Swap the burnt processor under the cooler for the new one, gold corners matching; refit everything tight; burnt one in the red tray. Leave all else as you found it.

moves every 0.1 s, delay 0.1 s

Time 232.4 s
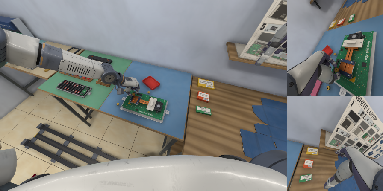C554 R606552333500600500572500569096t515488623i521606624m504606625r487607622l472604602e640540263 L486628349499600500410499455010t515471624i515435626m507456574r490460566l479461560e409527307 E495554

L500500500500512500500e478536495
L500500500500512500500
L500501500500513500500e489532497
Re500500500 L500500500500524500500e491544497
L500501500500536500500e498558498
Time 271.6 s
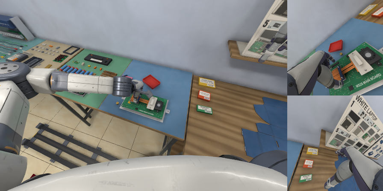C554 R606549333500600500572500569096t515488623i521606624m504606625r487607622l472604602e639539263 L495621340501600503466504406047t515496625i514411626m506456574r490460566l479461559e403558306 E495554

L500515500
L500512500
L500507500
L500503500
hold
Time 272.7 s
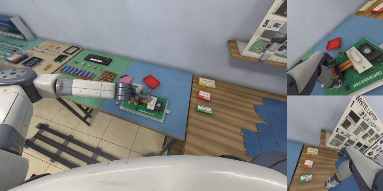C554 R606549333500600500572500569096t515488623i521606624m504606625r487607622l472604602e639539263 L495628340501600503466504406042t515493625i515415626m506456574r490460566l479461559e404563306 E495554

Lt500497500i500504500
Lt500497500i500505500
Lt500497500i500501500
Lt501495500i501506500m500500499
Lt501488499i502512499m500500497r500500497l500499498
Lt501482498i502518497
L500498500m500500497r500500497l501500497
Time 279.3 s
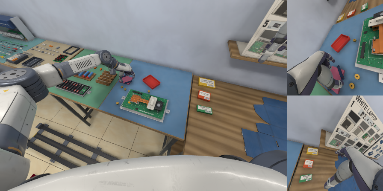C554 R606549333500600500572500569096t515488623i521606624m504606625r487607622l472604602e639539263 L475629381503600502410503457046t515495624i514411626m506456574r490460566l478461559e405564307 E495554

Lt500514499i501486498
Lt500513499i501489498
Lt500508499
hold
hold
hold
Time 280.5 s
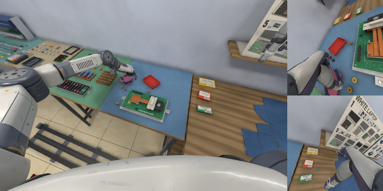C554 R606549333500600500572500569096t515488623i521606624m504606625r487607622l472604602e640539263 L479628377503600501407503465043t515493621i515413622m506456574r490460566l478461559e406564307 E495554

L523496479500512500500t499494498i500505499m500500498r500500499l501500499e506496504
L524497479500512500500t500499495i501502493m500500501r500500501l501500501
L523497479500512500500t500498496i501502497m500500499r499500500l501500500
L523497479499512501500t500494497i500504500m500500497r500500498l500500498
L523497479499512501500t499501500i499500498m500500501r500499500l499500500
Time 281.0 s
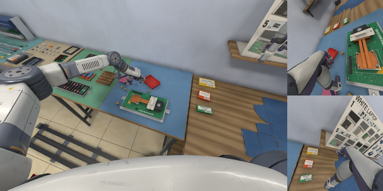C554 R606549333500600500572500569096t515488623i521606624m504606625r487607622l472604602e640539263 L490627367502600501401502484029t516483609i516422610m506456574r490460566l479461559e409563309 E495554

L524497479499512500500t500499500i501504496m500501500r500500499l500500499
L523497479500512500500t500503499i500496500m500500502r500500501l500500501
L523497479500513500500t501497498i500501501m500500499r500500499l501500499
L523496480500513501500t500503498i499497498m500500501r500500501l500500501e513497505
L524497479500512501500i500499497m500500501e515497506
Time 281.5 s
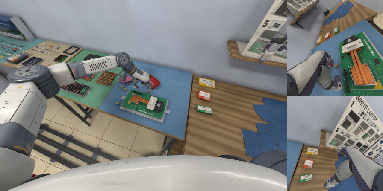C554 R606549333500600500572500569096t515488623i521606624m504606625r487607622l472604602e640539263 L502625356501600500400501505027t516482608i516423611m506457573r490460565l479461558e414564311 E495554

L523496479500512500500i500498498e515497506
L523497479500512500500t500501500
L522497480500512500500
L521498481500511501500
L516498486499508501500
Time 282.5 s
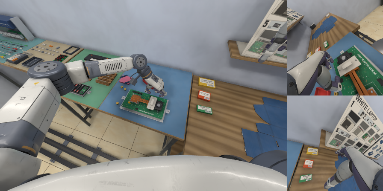C554 R606549333500600500572500569096t515488623i521606624m504606625r487607622l472604602e640539263 L518623342500600500406500534030t516485607i516422608m506457574r490460566l478461559e426563315 E495554

hold
L500503500
L499506500
L499511499499501500500
L499514500
L500515500
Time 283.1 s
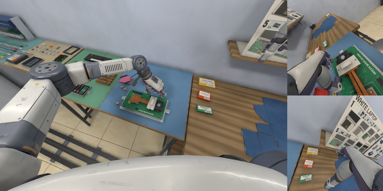C554 R606549333500600500572500569096t515488623i521606624m504606625r487607622l472604602e640539263 L518625342500600500406500534030t516485607i516422608m506457574r490460566l478461559e426564315 E495554

L500514500
L500511499
L500507500
hold
L501501500
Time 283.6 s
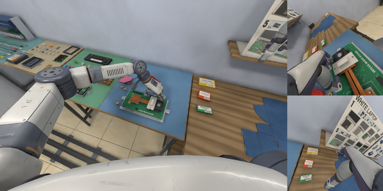C554 R606549333500600500572500569096t515488623i521606624m504606625r487607622l472604602e640539263 L518631342500600499406500534030t516485607i516422608m506457574r490460566l478461559e427568314 E495554

hold
Lt501495499i501505500
hold
Lt501495500i501505500
Lt500496500i500505500
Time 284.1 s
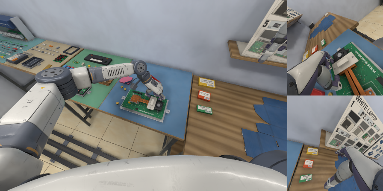C554 R606549333500600500572500569096t515488623i521606624m504606625r487607622l472604602e639539263 L518631342500600499406500534025t516481606i517425608m506457574r490460566l478461559e427568314 E495554

Lt499502500i500505500
Lt500500499i500502499
Lt500495499i501505498m500500498r500500498l501500499
Lt501490498i502509496m500500497r500500497l501500497
L499499500t501489497m500500497r500500497
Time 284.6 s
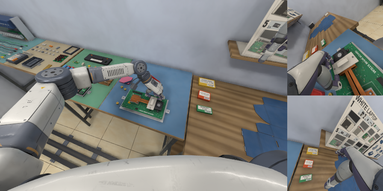C554 R606549333500600500572500569096t515488623i521606624m504606625r487607622l472604602e639539263 L518631342500600499406500534022t516480606i517429608m506457574r490460565l478461559e427568314 E495554

L499497500t501488497i501511496m500500497r500500497l501500497e499495501
L500493500i501511496m500500497r500500497
L500487500t501492498i501509498m500500497r500500497l500499498
L500481500t501496498i501506498m500500497r500499497l500499498
L500477500t501497498i501504498m500499498r500499499
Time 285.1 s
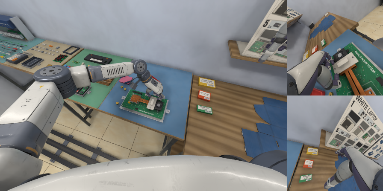C554 R606549333500600500572500569096t515488623i521606624m504606625r487607622l472604602e639539263 L518630341500600499406500534020t516478607i517430608m506457569r490460560l479460555e426567314 E495554

L500484499
L500489501m500500501r500499501l500500501
L500495501
L500498500
Li500505499m500500501r499500501l500500501
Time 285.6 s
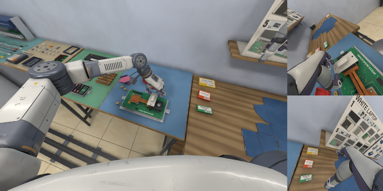C554 R606549333500600500572500569096t515488623i521606624m504606625r487607622l472604602e639539263 L518622342500600499406500534020t517478607i517429607m506456568r490459560l479460554e426563315 E495554

hold
hold
L494502507500495500500
L488504516500488500500e488497497
L476507531500477500500e480495495
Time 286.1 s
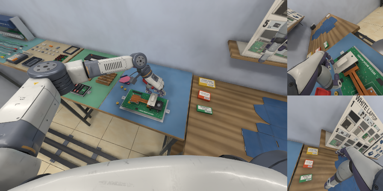C554 R606549333500600500572500569096t515488623i521606624m504606625r487607622l472604602e639539263 L517622342500600499406500533020t517478606i517429608m506456568r490459561l478460555e425563315 E495554

L468509542500468500500e476496493
L461512550500462500500e476496493
L460514552501460500500e479495493
L460516553501461500500e484494494
L462519550501462500500e493495498
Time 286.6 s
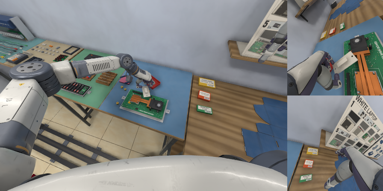C554 R606549333500600500573500569096t515488623i521606624m504606625r487607622l472604602e640539263 L502627362500600499402500480020t517478606i517429608m506456568r490459561l478460555e415561312 E495554

L468522542501468500500e499499500
L475522533501475500500e503502501
L486522520500485500500e506506501
L494520509
L499516501
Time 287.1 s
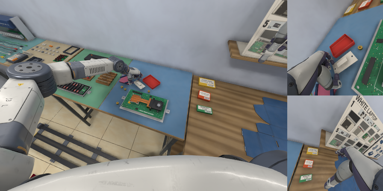C554 R606549333500600500572500569096t515488623i521606624m504606625r487607622l472604602e640539263 L487637381501600499423500436020t517478606i517429608m506456568r490459561l478460555e414561311 E495554

L500509500
L501504500501500500500
hold
hold
hold
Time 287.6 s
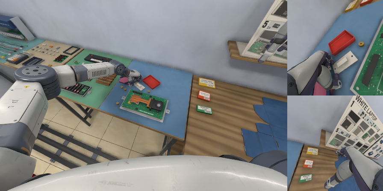C554 R606549333500600500573500569096t515488623i521606624m504606625r487607622l472604602e640539264 L487642382501600500424501435020t517478606i517429608m506456568r490459561l478460555e415564311 E495554

Lt500499499i500502499
Lt500499500i500500501
Lt500502500i500498500
Lt498504500i500496500
Lt499506500i499493500m500500502r500500501l500500501
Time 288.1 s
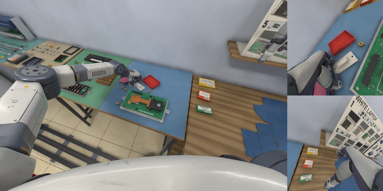C554 R606549333500600500572500569096t515488623i521606624m504606625r487607622l472604602e640539263 L487642382501600500424501435022t517479606i517428607m506456568r490459561l478460555e415564311 E495554

Lt499506500i499493500m500500503r500500502l500501502
Lt500505501m500500504l501501503
Lm500500503r500500502l501501503
L499501500i500501500m500500502r500500502
L499498500r500500502
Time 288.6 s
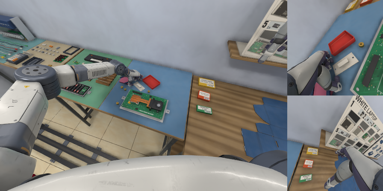C554 R606549333500600500572500569096t515488623i521606624m504606625r487607622l472604602e639539263 L487641382501600500424501436030t515484607i516421607m506456573r490459564l479461558e415564311 E495554

L499492500t501502500m500500501l500500501
L499484500t501500499r500501501
L500479500t500498499
L500477500
L500480500
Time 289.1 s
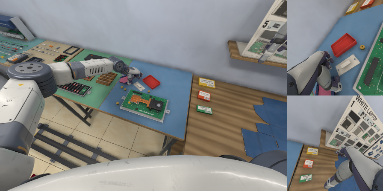C554 R606549333500600500572500569096t515488623i521606624m504606625r487607622l472604602e640539263 L487635382501600500424501436030t516484607i516422607m506456574r490460566l478461560e414561311 E495554

L500485500
L501492500
L500497500
hold
hold
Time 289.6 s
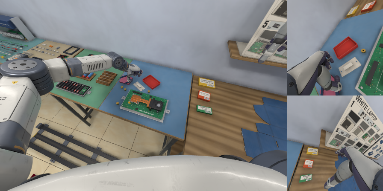C554 R606549333500600500572500569096t515488623i521606624m504606625r487607622l472604602e640539263 L487630382501600500424500436029t516484607i516422607m506456574r490460566l478461560e413558311 E495554

hold
Lt501500501i500500502m500500501
Lt502504508i500494511m499499512
Lt503513515i502483516m499490532
Lt499523515i504477513m499461546
Lt499523507i507482505m501441535
Lt498513501i504495501m501453516
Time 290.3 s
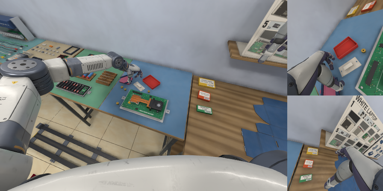C554 R606549333500600500572500569096t515488623i521606624m504606625r487607622l472604602e640539263 L487630382501600500424500436072t517503624i519399625m505432619r490460566l478461560e413558311 E495554

Lt498506499i504498500m501474502
hold
hold
L504498495500498500500t500489501i500512500m500511499e499491500
L508494488500496500500t500491501i500512500
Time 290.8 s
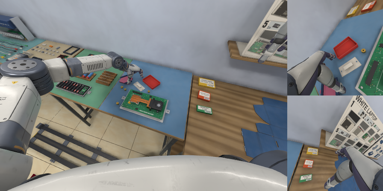C554 R606549333500600500572500569096t515488623i521606624m504606625r487607622l472604602e640539263 L487630382501600500424500435096t515511623i524396625m506395626r490460566l478461560e413558311 E495554

L516489476500493500500t500493501i500509500m500511500
L522486465500490500500t500495500
L527484457500488500500i500502500m500501500
L529484453499486500500t500489501i500505500m500503500r500500498l501500498
L531488452499485500500t500496500i500501500r501500500l501500500
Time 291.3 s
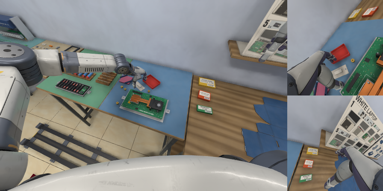C554 R606548333500600500572500569096t515488623i521606624m504606625r487607622l472604602e639538264 L497623367500600501434501425075t515499624i524409625m506408625r490460566l478461560e412547311 E495554

L531492452499485500500t500501500i500498500m500501500r500500501
L532496452500486500500m500499500l500500501e521503508
L531498452500486500500e525503509
L531500454500486500500e532505510
L528501457499487500500e533508509
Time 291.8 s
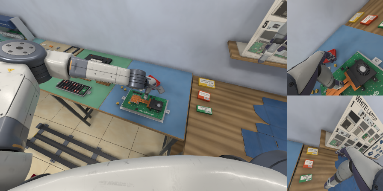C554 R606549333500600500573500569096t515488623i521606624m504606625r487607622l472604602e640539263 L512621343500600501454501411074t515498625i524409625m506409625r490460566l479461560e419546314 E495554

L521500468499490500500e526507507
L513500479499493500500e519504503
L506501490
L502502496500499500500
hold
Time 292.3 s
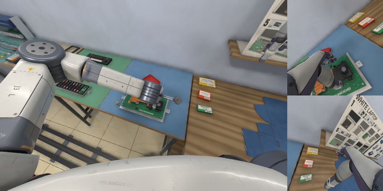C554 R606548333500600500572500569096t515488623i521606624m504606625r487607622l472604602e639538264 L520620331500600500466500406074t515498625i524409625m506409625r490460566l479461560e431548317 E495554

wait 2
L500502500
L500506500
L500511500500501500500
L500514500
L500515500500501501500
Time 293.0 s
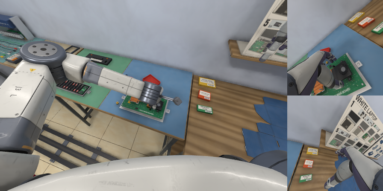C554 R606548333500600500572500569096t515488623i521606624m504606625r487607622l472604602e639538264 L520622331500600500466500406074t515498625i524409625m506409625r490460566l479461560e431549317 E495554

L500514500
L500512500
L500508500
hold
hold
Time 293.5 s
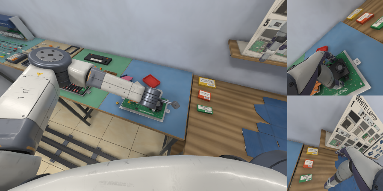C554 R606548333500600500572500569096t515488623i521606624m504606625r487607622l472604602e639538264 L520628331500600500465500406074t515498625i524409625m506409625r490460566l479461560e432553317 E495554

hold
Lt500496500i500505500m500505500
hold
Lt500496500i500505500m500505500
Lt500496500i500505500m500505500
Li500505500m500505500
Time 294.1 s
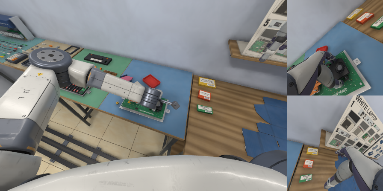C554 R606548333500600500572500569096t515488623i521606624m504606625r487607622l472604602e639538264 L520629331500600500465500406065t515494625i524414625m506414625r490460566l479461560e432554317 E495554

Lt500496500i500505500m500505500
Lt500497500i500505500m500505500
Lt500501500i500500499m500501500
Lt500487499i499506499m500506498r500500499l500500499
Lt501472496i499513499m500513497r500500497l501500497
Lt503462491i499518498m500518495
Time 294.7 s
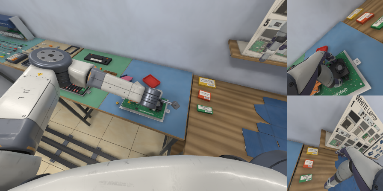C554 R606548333500600500572500569096t515488623i521606624m504606625r487607622l472604602e639538264 L520629331500600500465500406055t515490625i523419625m506419625r490460565l478461559e432554317 E495554

Lr500500497l501499497
L500499500t503462490i498521496m499520494r500500497
L500496500l500500498
L500492500r500500497l500500498e500493500
L500485500e500489500
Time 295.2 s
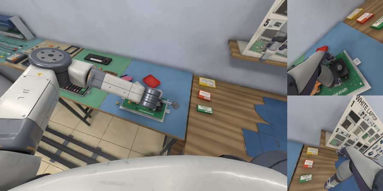C554 R606548333500600500572500569096t515488623i521606624m504606625r487607622l472604602e639538263 L520628331500600500465500406053t515488624i523419625m506419625r490460561l479460555e432553317 E495554

L500479500r500499497l500499498e498484501
L499481499
L500485500
L501489501m500520495r500499498l500499498
L500493500
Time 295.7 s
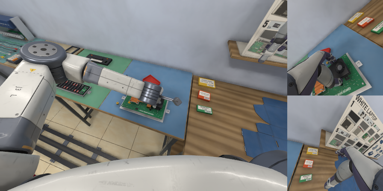C554 R606549333500600500573500569096t515488623i521606624m504606625r487607622l472604602e640539263 L520621331500600500465500406053t515489624i523420625m506420625r490459558l478459552e431549317 E495554

hold
Lr500498499
hold
hold
L504501507500499500500
L508502516500497500500
